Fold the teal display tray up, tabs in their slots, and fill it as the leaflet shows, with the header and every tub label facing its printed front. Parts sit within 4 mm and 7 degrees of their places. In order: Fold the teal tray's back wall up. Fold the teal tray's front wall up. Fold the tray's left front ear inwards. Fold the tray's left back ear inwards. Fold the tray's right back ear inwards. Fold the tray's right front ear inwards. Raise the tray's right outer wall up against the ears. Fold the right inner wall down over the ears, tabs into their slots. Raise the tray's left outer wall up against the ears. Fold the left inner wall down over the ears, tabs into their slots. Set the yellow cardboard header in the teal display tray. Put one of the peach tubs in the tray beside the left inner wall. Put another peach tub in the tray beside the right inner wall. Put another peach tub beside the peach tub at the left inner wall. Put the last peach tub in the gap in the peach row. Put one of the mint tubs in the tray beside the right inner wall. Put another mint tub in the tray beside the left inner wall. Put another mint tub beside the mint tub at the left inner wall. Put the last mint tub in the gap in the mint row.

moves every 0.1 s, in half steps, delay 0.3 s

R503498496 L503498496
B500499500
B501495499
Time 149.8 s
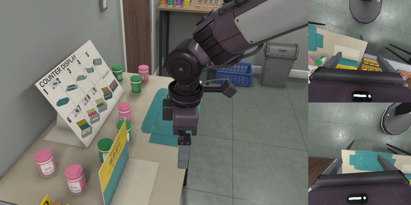C534 R578599518500600500495500400110e627515462 L517605361500600500495500400110e560496304

B501490498
B502484496
B502479495
B503475494
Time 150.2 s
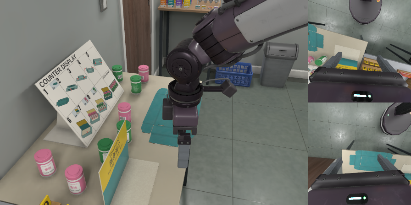C534 R578599519500600500495500400110e627515464 L517605363500600500495500400110e560496306

L503500501 B503471494
B504466493
B504462492
B504459491
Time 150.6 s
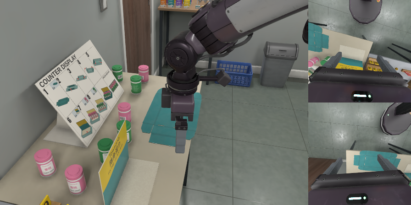C534 R581599532500600500493500400110e628516475 L517605376500600500493500400110e558496319

B504456490
B505453490
B505450489
B505448489
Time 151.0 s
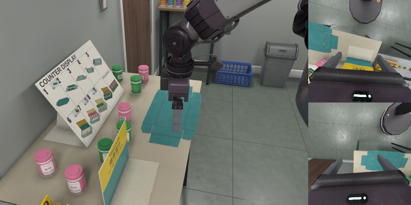C534 R585599551500600500491500400110e631515493 L517605397500600500491500400110e557496338

B505447489
B506447488
B506446488
B506446488
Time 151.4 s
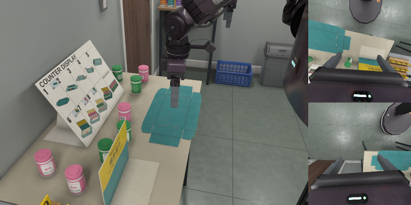C534 R591599575500600500487500401110e636515515 L518605423500600500487500401110e556496363

B505446489
B505448489
B505449489
B505451489
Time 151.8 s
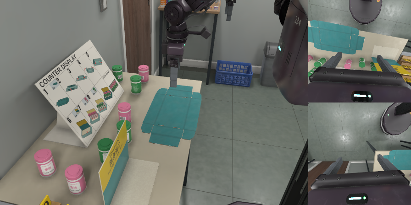C534 R598599600500600500484500401110e641515539 L519605451500600500484500401110e555496389

B505453489
B505456490
B505459491
B504463492
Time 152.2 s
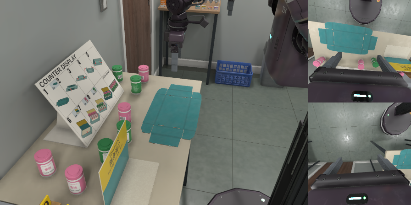C534 R606599622500600500480500402110e646515560 L522605476500600500480500402110e556496414

B503467493
B503471494
B503476495
B502481496
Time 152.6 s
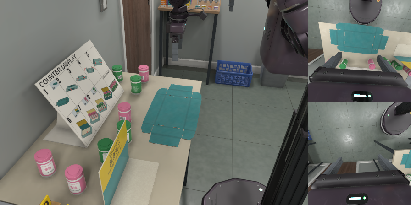C534 R612599640500600499478500402110e651515576 L525605496500600500478500402110e557496432

B501485497
B501490498
hold
hold
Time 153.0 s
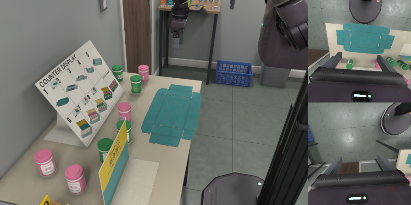C534 R615599649500600500477500403110e654515584 L526605506500600500477500403110e558496442

hold
hold
hold
hold
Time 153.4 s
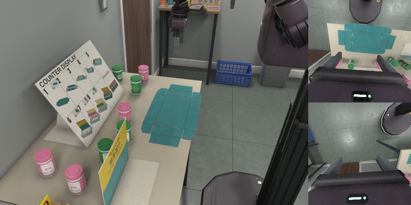C534 R616599649500600500477500403110e654515585 L526605507500600500477500403110e558496443

R483522475500492500460e498494496 L504510494501472502484
R462544445502482499460e506496495 L504522485500442504500
R449556423502478499460e512510501 L503528479501424506500
R441562415503476501500e508518507 L503530479500416509500
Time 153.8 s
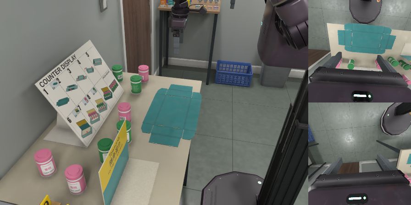C534 R614601648500600499479500402110e654515585 L527606507500600500485500401110e557497443

R438566415503474501460 L506534479497414508500
R439564416501472502460 L506534481496412506500
R439562416501472502460 L507534483496412506500
R438560415503474501460 L506534479496412506500
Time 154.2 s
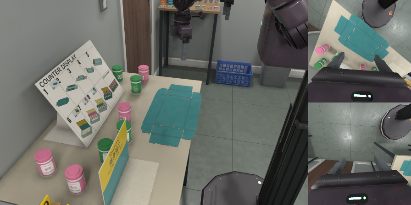C534 R602615631501600502497502400074e656517586 L527613503495600497545500411094e551501442

R434556412503474501467 L506532477495412504500
R433552408500474500500 L508532476493412504500
R433550408500472500500 L510534479492412502500
R433550408501472502500 L511534481494412501500
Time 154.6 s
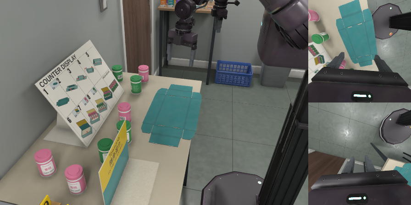C534 R587629613500600503518503402017e652525592 L528621499495599490591500458094e544509442

R433546408503474501500 L510532479493412499500
R436540411503476501500 L511532481493416499500e473546495
R448530430501480502500e445616507 L510526484495432498500e479536494
R460520446501484502500e449558501 L507518488497450499500e485526492
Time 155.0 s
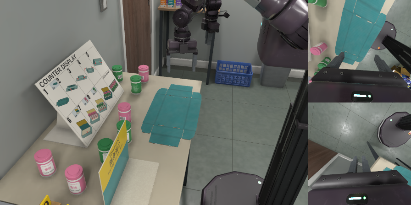C534 R572640593499600504538504407013e642547600 L530629495504599484597500524094e538519442

R466514454501486502500e449526501 L508512489497460499500
R469514455500488500500e448524499 L508514489497460499500
R457518443503484501500e431526496 L508520489498448496500
R438526424503478501500e405532489 L507526488497428495500
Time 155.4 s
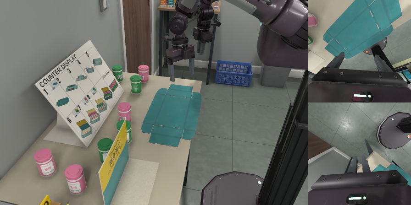C534 R562645580497600504550505413013e631563601 L531633493512598484578500562094e534525439

R423526411501474502500e392532480 L508532485497416495500
R420524406501472502500e386518471 L508534485499412494500
R420522406501472502500e382498464 L511534486500412491500
R420518406501472502500e380482454 L512532488501412493500
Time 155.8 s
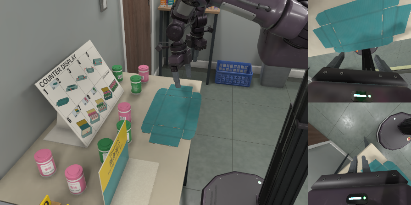C534 R549651565496600505563506422013e612570598 L533639491522597491537500593094e528534431

R419514408501472502500e381470443 L510532488501412493500
R418512411502472504500e386464431 L508532489501412493500
R415510413502474504500e400478424 L505532488504412494500
R413508414501474502500e410498413 L504532489506412495500
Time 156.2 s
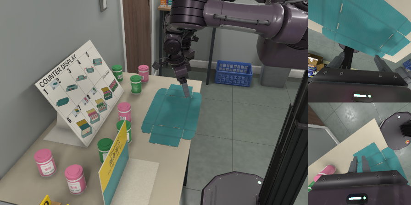C534 R530655545495600505578507438013e586566588 L534647488528596509471500596094e525546415

R413506414501472502500 L501530488506416495500
R414506415499472503500 L502528490505424497500
R416504421499474503500 L503522492504438498500
R423502429500476504500 L502516495504454498500
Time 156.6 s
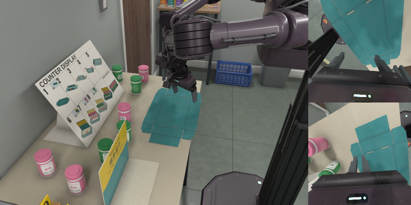C534 R510658526493600505589509455013e566564570 L535654486520594528418500558094e527558399

R437500444500480504500 L501510497504472498500
R453500459501484502500
R473500477
R492498493
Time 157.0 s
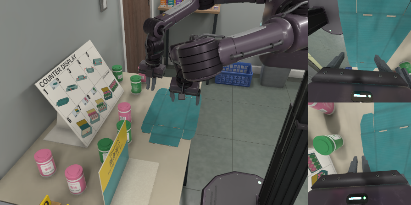C534 R493659510490599503595510472013e556565550 L535658484510593536403500525094e530564391

R503498501499498503500
hold
R505498502500500500500
hold
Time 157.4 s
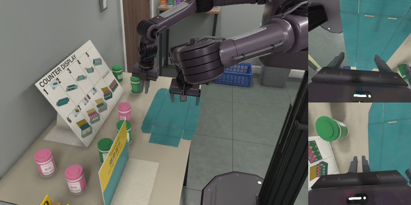C534 R489659507490599503597511476013e554565544 L535658484509593537403500524094e530564391

hold
hold
hold
R505498502 L505498502
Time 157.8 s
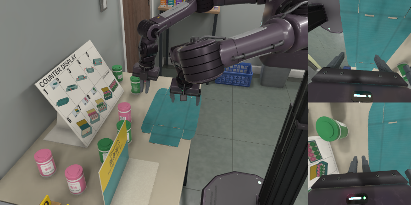C534 R489659507490599503597511476013e554565544 L535658484510593536403500524094e530564391

hold
R505498502
hold
hold
R508538498 L502536499e497510513
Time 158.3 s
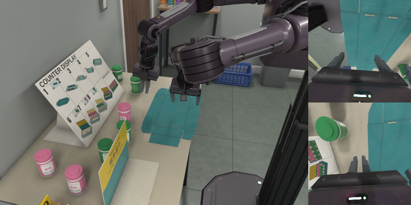C534 R490659507490599503597511476013e554565545 L535658485510593536403500524094e530564391

R513574498 L502570499499500503500
R513574498 L502572499
R507554501 L502554499
R509532500 L502540499
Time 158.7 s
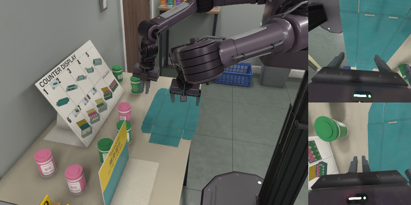C534 R491665507490599503597510476013e555569543 L535664484509593536403500524094e530567393

R513514498 L504532500
R514502497 L503518501
R518502496
R513502498
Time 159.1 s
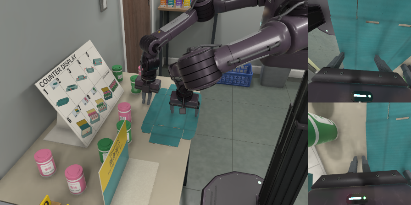C534 R492675507490599503597511476013e556574541 L535674484509593536403500525094e531572395

R511502499
R511498499
R513496498
R512490501
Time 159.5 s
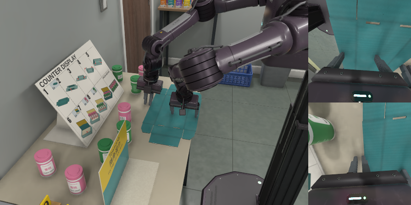C534 R493675506489599503596512476012e556574542 L535674484509593536403500525094e531572395

R513484500
R514478497
R518474496498500496500e497482508
R521472497
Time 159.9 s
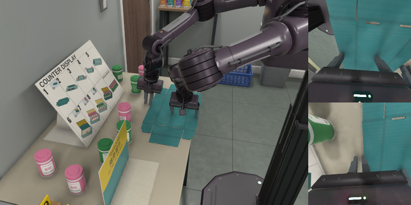C534 R493674506488599503596512476012e556573544 L535674484509593536403500525094e531572395

R518476496
R500494500
R480512505
R481510507
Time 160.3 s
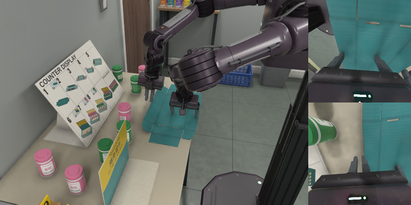C534 R495668506488599503596512476012e556569547 L535674484509593536403500525094e531572395

hold
hold
hold
R501500502
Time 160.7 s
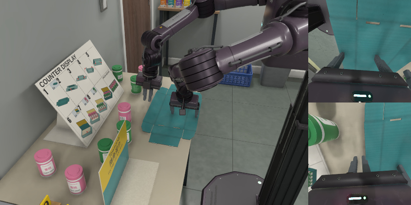C534 R492670506490599503596510476013e555571543 L535674484509593536403500525094e531572395

R501504502
R501522502
R502536504
R508526503
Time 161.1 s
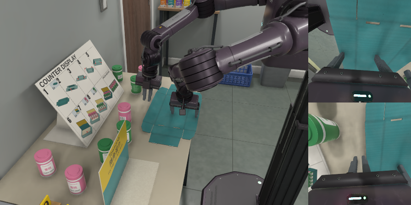C534 R492670506490599503596510476013e555571543 L535674484509593536403500525094e531572395

R515506499
R516486497
R516474497
R519470497497500499500
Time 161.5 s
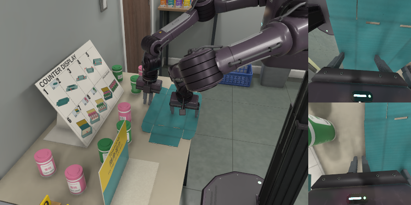C534 R493675506490599503596511476012e556573542 L535674484509593536403500525094e531572395

R521472498495500498500
R523474502489500496500
R529478504484500495500
R537482507479498494500
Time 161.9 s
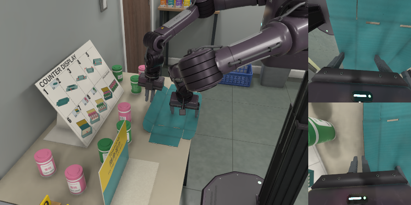C534 R496669506489599501596511475012e556571547 L535674484509593536403500525094e531572395

R544486507479498494500
R549492505481500494500
R553498503484500495500e527504545
R550506498491500495500
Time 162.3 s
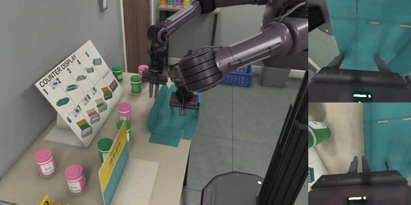C534 R502665506492599487597505475012e561570559 L535674484509593537403500525094e531572395

R547516495
R541524493498498496500
R532528498
R520518499
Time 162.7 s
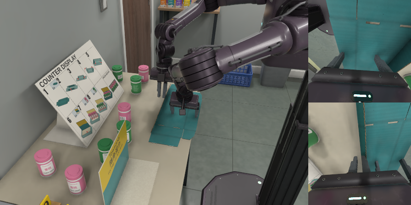C534 R512666505494598480597501475013e566572567 L535674484509593536403500525094e531572395

hold
hold
hold
hold
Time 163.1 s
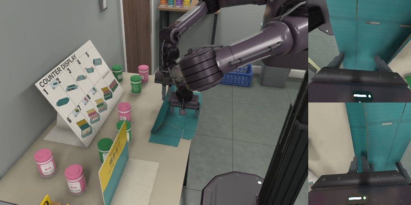C534 R515668504494598479597501475012e567573568 L535674484509593536403500525094e531572395

R508506503
hold
hold
hold
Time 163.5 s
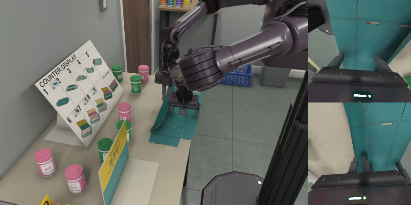C534 R515669504494598479597501475012e567573568 L535674484509593536403500525094e531572395

hold
hold
hold
hold
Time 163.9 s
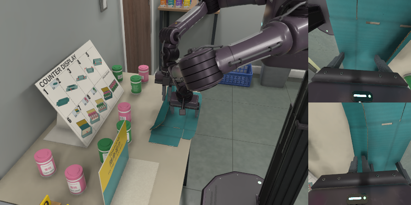C534 R515669504494598479597501475012e567573568 L535674484509593536403500525094e531572395

hold
R506486504
R506464504
R507448501
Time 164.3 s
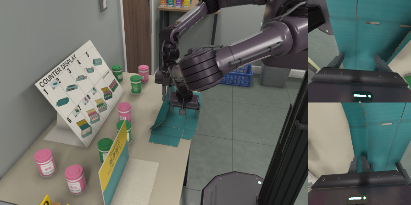C534 R515669504494598479597501475012e567573568 L535674484509593536403500525094e531572395

R508446498498500501527 L502512499
R521476483482500504500 L502490499
R537512471468500507500 L502464499500498500460
R530540479474502506500e536532527 L504442503501498502460e497468488
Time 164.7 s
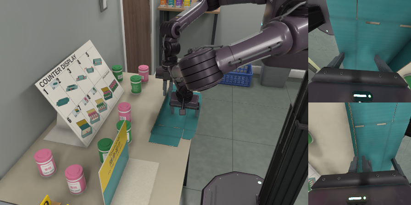C534 R516659504494598479597500475013e568570570 L535674484509593536403500525094e531572395

R510556493 L511444499498498501460
R496560497 L533468490487500500500
R491554500 L555492484472502498460
R492542502 L566502485464504500460
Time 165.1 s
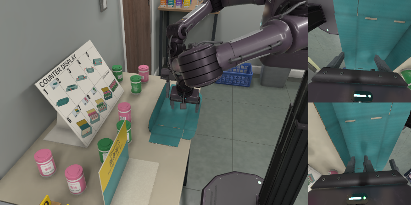C534 R521666500491593464597500475040e575575576 L536665485508593536403500524084e530567392

R499532503 L571502485464504500460
R504522503 L573502484464502500464e487498591
L565504482466502499500
R504522503502500499500 L530518489478502500500
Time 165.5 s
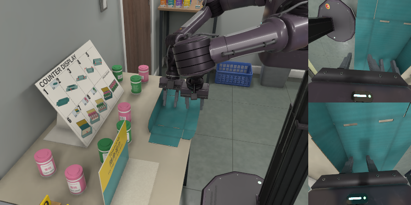C534 R519674500490592463597500475040e574579573 L549664481509599513403506525034e527566406

L503536496
L493546499
L493546499
L494532501
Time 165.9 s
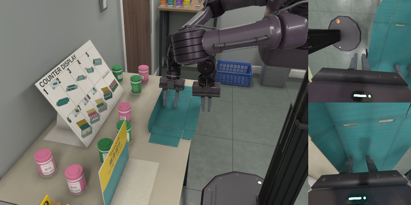C534 R519674500490592462597500475040e574579573 L557668479509600497404510525013e526568419

L492516502
L487506502
L487500502
L492498502
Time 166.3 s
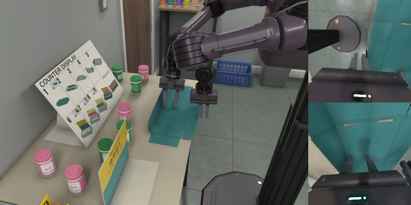C534 R519674500490592463597500475040e574579573 L555675479510599497404510525013e527572420

L494496501
L494494501
L494492501
L492490502
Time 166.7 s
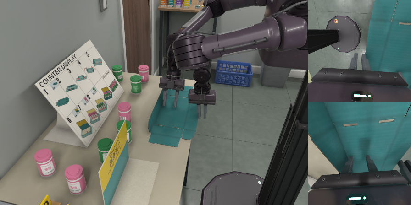C534 R519674500490592463597500475040e574579573 L554675480510599497404511525012e527572420

L492486502
L490478503
L486472503
L484470503
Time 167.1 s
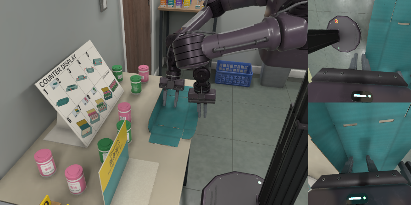C534 R519674500490592463597500475040e574579573 L554673480510599497404511525012e527571420

L487474502
L506492499e498492501
L526510494e501506502
L523512493e502508504
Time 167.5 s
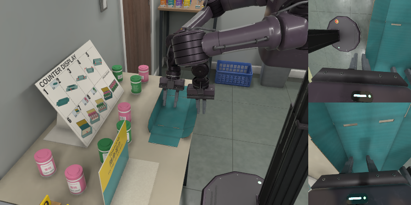C534 R519674500490592463597500475040e574579573 L552668480510599497404511525012e526568419

hold
L499500498
hold
hold
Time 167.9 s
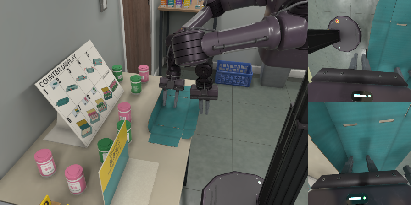C534 R519674500490592463597500475040e574579573 L556670479510599497404510525013e526569419

hold
L498500496
L496502497
hold
L499500498
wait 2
L498518496
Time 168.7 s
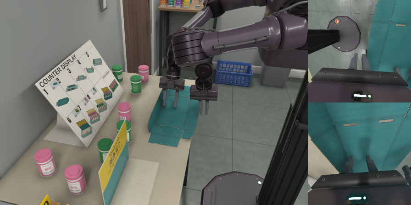C534 R519674500490592463597500475040e574579573 L555670479510599497404510525013e526569419

L498534496
L493526499
L487506502
L486488503
L487476502
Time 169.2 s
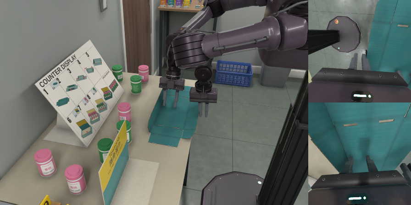C534 R519674500490592463597500475040e574579573 L555674479510599497404510525013e527571419

L483472502503500501500
L480472501507498501500
L478474500513498503500
L474476497515498504500
